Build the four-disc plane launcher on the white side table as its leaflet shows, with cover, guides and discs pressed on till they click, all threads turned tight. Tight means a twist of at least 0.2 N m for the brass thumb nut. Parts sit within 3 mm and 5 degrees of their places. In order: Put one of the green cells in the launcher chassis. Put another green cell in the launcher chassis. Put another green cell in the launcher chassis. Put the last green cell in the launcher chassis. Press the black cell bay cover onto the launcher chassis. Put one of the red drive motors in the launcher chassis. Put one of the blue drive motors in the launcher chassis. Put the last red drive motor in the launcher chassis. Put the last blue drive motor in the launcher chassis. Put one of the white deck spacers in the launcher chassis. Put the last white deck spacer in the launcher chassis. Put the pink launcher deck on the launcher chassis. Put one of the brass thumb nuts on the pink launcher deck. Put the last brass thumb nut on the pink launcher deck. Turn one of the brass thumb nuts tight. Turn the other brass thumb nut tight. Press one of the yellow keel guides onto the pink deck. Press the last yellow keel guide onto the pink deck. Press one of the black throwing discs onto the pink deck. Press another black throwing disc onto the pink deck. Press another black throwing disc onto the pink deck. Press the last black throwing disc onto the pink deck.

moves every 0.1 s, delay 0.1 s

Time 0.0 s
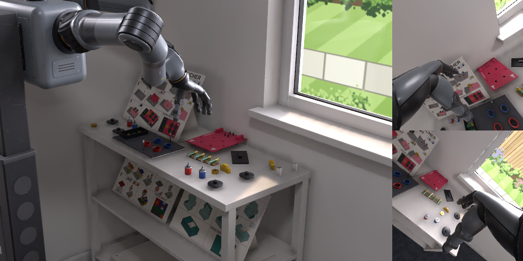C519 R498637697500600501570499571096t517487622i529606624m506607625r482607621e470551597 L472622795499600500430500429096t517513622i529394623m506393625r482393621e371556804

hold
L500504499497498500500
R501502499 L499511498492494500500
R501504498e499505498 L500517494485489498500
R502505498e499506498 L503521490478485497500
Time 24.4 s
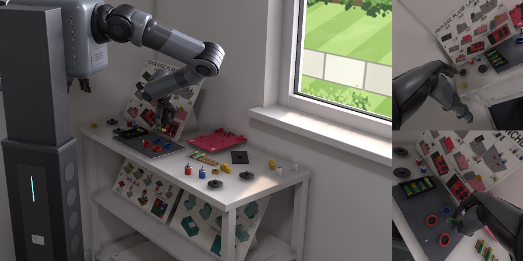C519 R464679783478596486548523585000t516534623i524557625m506545564r486543556e513591695 L379654815499600500436499423096t517513622i529394623m506393625r482393621e303627736

R450500537488529498500e460550562
R450500536487529498500e452540564
R452502535487528498500e449527564
R455506533488526497500e447518559 L500500500
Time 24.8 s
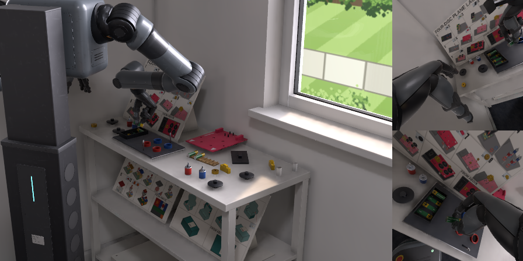C519 R442679798471593478577537552000t516534623i524557625m506545564r486543556e497612720 L379654815499600500436499423096t517513622i529394623m506393625r482393621e303627735

R466511525490520497500
R480516514494511499500 L501500500
R492514505498505500500
R499507501t504510497
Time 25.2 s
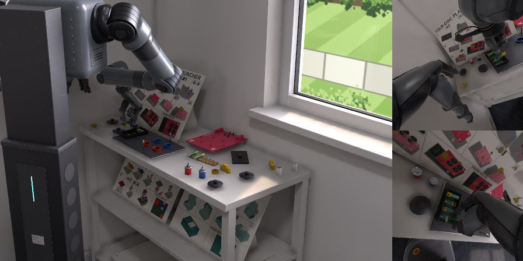C519 R430683806468591473588539527000t516534623i524557625m506545564r486543556e478618739 L379655816500600499436499423096t517513622i529394623m506393625r482393621e303627735

hold
hold
hold
R499508501499500499500
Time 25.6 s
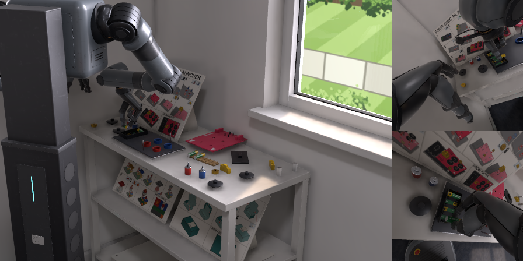C519 R429685806467591473588539526000t517534623i524558625m506545564r486543556e477619739 L379654815500600499436499423096t517513622i529394623m506393625r482393621e303627735

R499516502498500498500
R499517501
R499513500 L499500500
R500509500
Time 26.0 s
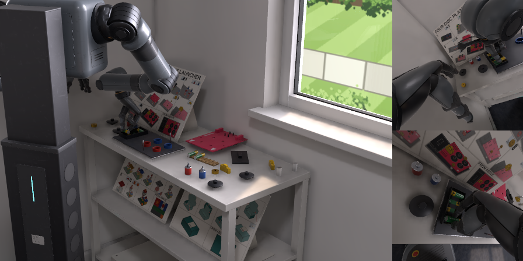C519 R429691807469591472589538525000t517534623i524558625m506545564r486543556e474619740 L379654815500600499436499423096t517513622i529394623m506393625r482393621e303627735

R500506500t502507498i499493497
R500503500t501502499i500497499
Rt500499500i500501500
Rt500499500i500501500
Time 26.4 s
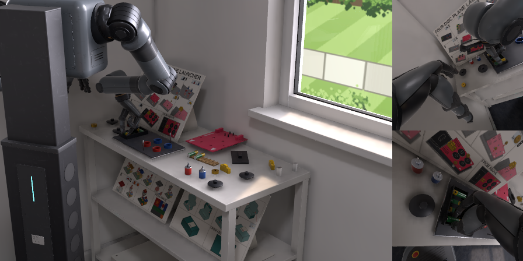C519 R429693807469591472589538525001t516533623i524558625m506545564r486543556e473620740 L379654815500600499436499423096t517513622i529394623m506393625r482393621e303627735

Rt500498500i500502500
Rt500498500i500502500
Rt500497500i500502500
hold
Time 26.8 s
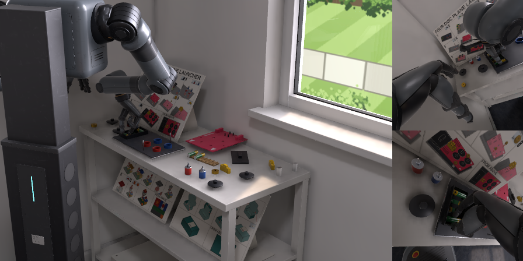C519 R429693807469591472589538525004t516532623i525560625m506545564r486543556e473620740 L379654815500600499436499423096t517513622i529394623m506393625r482393621e303627735

hold
R501495499t501500500i500501500m500499505r500499504 L501500500
R501489499i500501500m500500506r500498506
R500481500m500500506r500497507
R500477500m500500506r500499506
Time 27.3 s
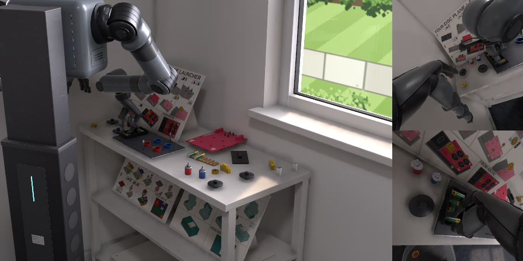C519 R429691807469591472589538525006t517530623i525562625m506544567r487542560e474620740 L379655815500600499436499423096t517513622i529394623m506393625r482393621e303627735

R500483500m500500505r500500504e504495503
Rm500500504r500500503e502496503
R500499500499500500500m500500502 L500500500
Rr500500501
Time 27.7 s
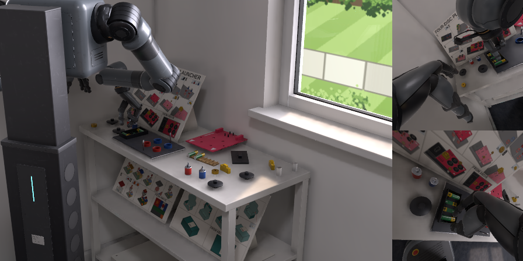C519 R429684807469591472589538525006t517530623i525562625m506544573r487540565e476618740 L379654815500600499436499423096t517513622i529394623m506393625r482393621e303627735

hold
R500499500
R502493498501499500500
R506486495502496500500t500499501i500501500
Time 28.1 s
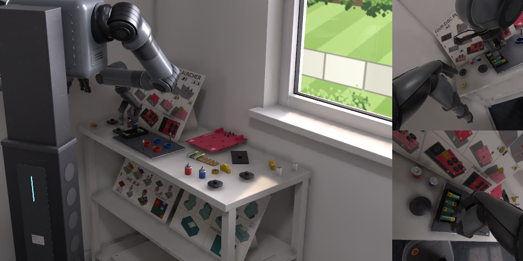C519 R429684807469591471589538525006t517530623i525562625m506544574r487540567e476618741 L379654815500600499436499423096t517513622i529394623m506393625r482393621e303627735

R518486488505489501500
R530489480508482502500
R539494473511477503500
R543498469512474503500e554475446
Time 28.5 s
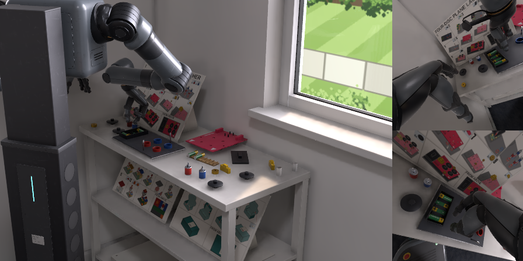C519 R439678801473593475582536545008t517529624i525563625m506544574r487540567e486616733 L379655815500600499436499423096t517513622i529394623m506393625r482393621e303627735

R545499467512472503500e550465443
R545499467512471502500e543458441
R544500469512470501500e534453444
R543500469511471501500e525449450 L499500500
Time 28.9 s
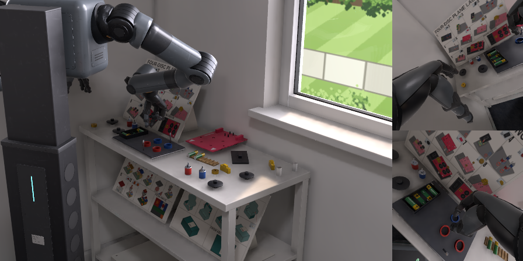C519 R456678789478596482558528576008t517529624i525563625m506544574r487540567e507602709 L379654815500600499436499423096t517513622i529394623m506393625r482393621e303627735

R545500469511471500500e518447455
R546500468511470499500
R547501468510470499500
R546500469509471499500
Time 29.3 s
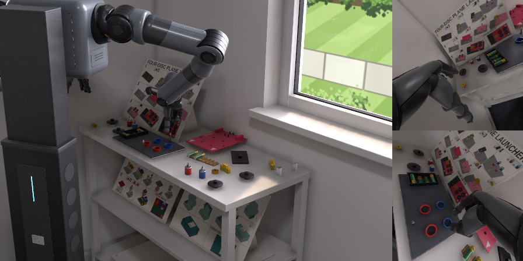C519 R478678775487599492514510599008t517529624i525563625m506544574r487540567e516580689 L379654815500600499436499423096t517513622i529394623m506393625r482393621e303627735

R546501469508471498500
R546502469507471497500
R544507470507472497500
R539513473506475497500
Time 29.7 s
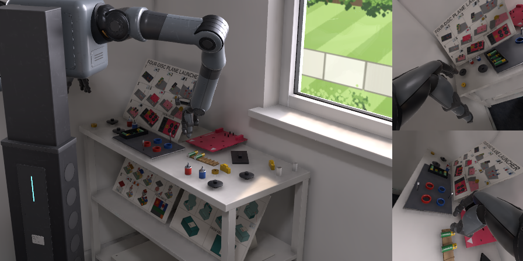C519 R497678762493600500471498596008t517529624i525563625m506544574r487540567e515568679 L379654815500600499436499423096t517513622i529394623m506393625r482393621e303627735

R526518482504484498500
R513520492502493499500
R504513499
R500505500 L500500500
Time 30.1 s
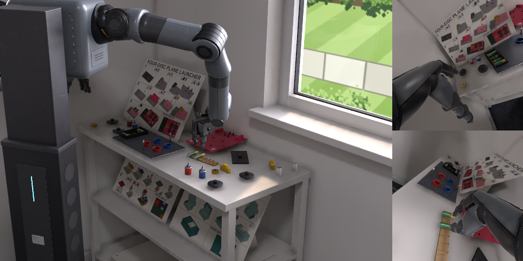C519 R507686756495600505452493587008t517529624i525563625m506544574r487540567e513573675 L379654815500600499436499423096t517513622i529394623m506393625r482393621e303627735

hold
hold
R501510500
R501521500
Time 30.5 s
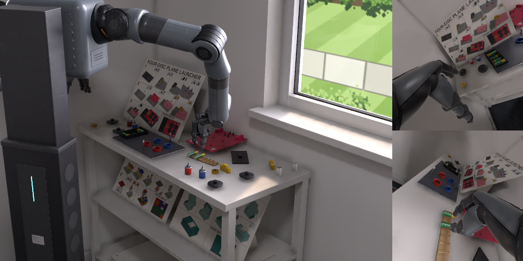C519 R507686756495600505452494588008t517529624i525563625m506544574r487540567e513574676 L379654815500600499436499423096t517513622i529394623m506393625r482393621e303627735

R501523500
R500519500
R500513500500499499500
R499510500 L499500500
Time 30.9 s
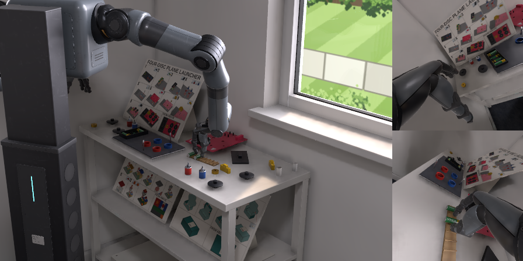C519 R507695756495600505452494588008t517529624i525563625m506544574r487540567e512582677 L379654815500600499436499423096t517513622i529394623m506393625r482393621e303627735

hold
R500503500
Rt500507500i500495500
hold
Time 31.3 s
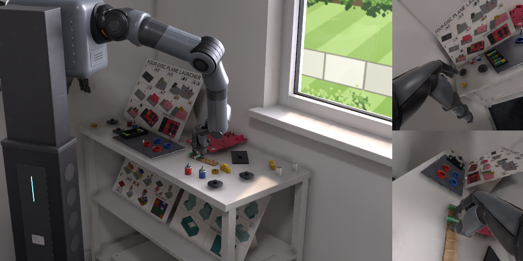C519 R507696756496600504451494587008t517529624i525563625m506544574r487540567e512584678 L379654815500600500436499423096t517513622i529394623m506393625r482393621e303627735

Ri500494500
Rt500506498i500496499
Rt501509497i500493497m500500498r500500498
Rt501512496i499490496m500500497r500500497
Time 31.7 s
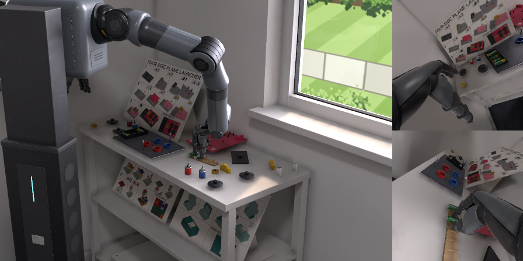C519 R507696756496600504451494587002t517533624i525559625m506544574r487540567e512584678 L379654815500600499436499423096t517513622i529394623m506393625r482393621e303627735

hold
Rm500500497r500500497
Rm500500497r500500497
R501502499t502510497m500500497
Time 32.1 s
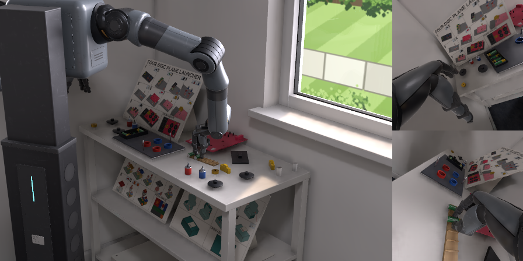C519 R507697756496600504451494587000t516535623i525558625m506544571r487540563e512584678 L379654815500600499436499423096t517513622i529394623m506393625r482393621e303627735

Rm500500497r500500497
R501499499m500500497
R500494499 L501500500
R500484500i499490496m500500497r500501497
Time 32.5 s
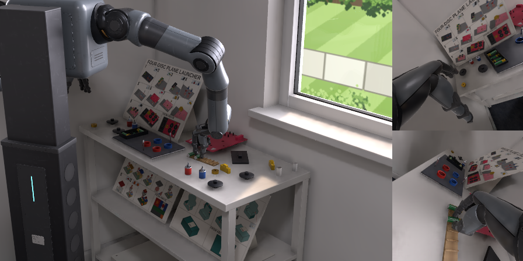C519 R507696756496600505451494587000t516535623i525558625m506544567r487540560e512584677 L379654815500600499436499423096t517513622i529394623m506393625r482393621e303627735

R500471500
R491464507500496500500
R476464518500488499500t503510497m500501498r500501499
R464474528500480499500
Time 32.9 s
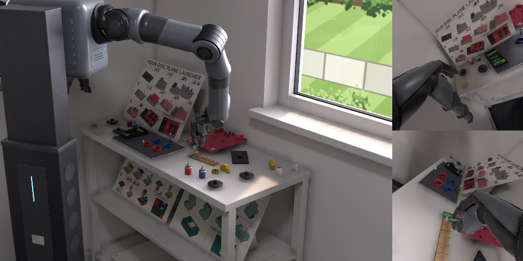C519 R504684757496600504448494585000t516535623i524558624m506544565r487541557e513574677 L379654815500600500436499423096t517513622i529394623m506393625r482393621e303627736

R456486536500475499500
R450496540500473500500 L500500501
R449500540499473500500
R449500539499472499500
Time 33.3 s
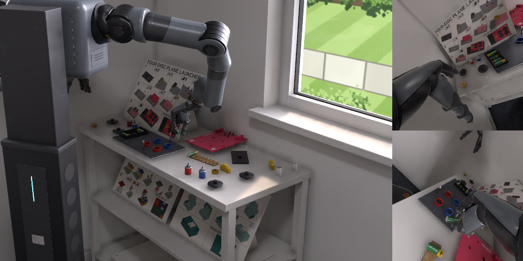C519 R485679772497600504421495561000t516535623i524558624m506545563r487542557e517574690 L379654815499600499436499423096t517513622i529394623m506393625r482393621e303627735

R449499540500472499500
R450499539500473499500
R449499539500473499500
R449499539500472499500
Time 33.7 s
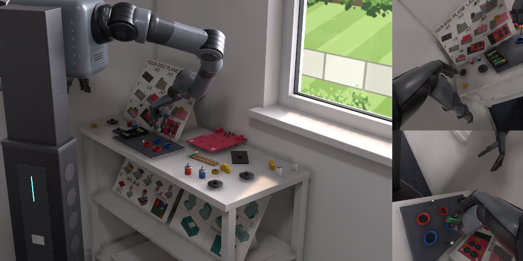C519 R463678789497600502403497523000t516535623i524558624m506545563r487542557e515584713 L379654815499600500436499423096t517513622i529394623m506393625r482393621e303627736

R449500539499472500500
R452502538499474499500
R455504535500476499500
R464509527500481500500
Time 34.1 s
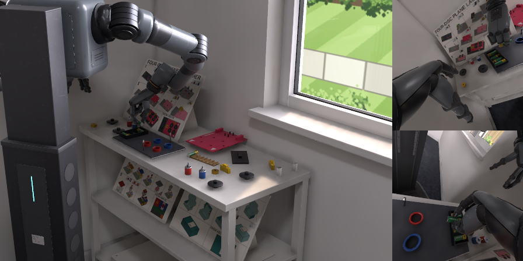C519 R441679805498600500401498483000t516535623i524558624m506545563r487542557e502592740 L379654815499600499436499423096t517513622i529394623m506393625r482393621e303627736

R479515515500489500500
R492515506 L501500499
R498508501501499500500
hold
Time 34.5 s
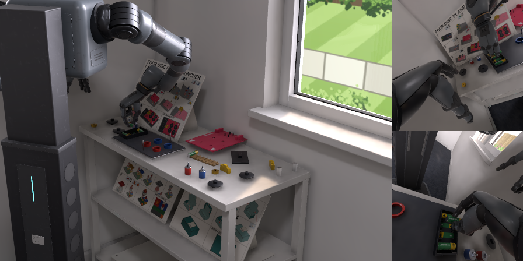C519 R433684811498600500405498469000t516535623i524558624m506545563r487542557e488597752 L379654815500600499436499423096t517513622i529394623m506393625r482393621e303627735

hold
hold
R501508501501501500500t504510497r500501500
R501517501501502500500 L499500500
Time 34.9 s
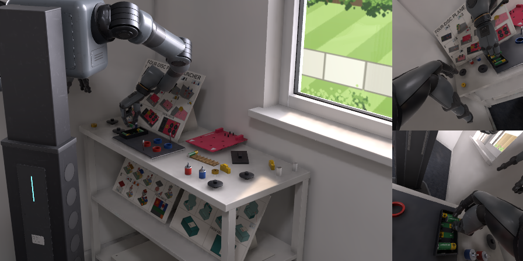C519 R433685811498600501405498469000t516535623i524558624m506545563r487542557e488597752 L379654815500600499436499423096t517513622i529394623m506393625r482393621e303627736

R500518500501502500500
R500515500
R500510500
R500507500t502508498i499492497
